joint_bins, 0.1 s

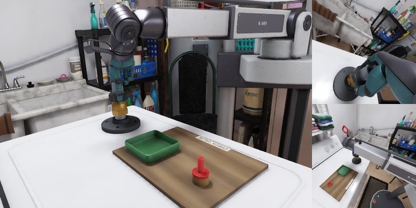R joints 45 91 209 -35 -102 104, 440 -535 105, 1 -1 -100, -89 -45 -1, 54, tips 15 12 122, 24 82 123, 6 81 123, -8 31 78, -18 32 70. Torso joints 702. Camera 1085 -270 287, -93 -21 -30, -21 98 -4

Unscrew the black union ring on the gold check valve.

129 128 112 128 151 97 102 129 129 127 128 127 128 128 128 128 128 128 128 128 128 128 128
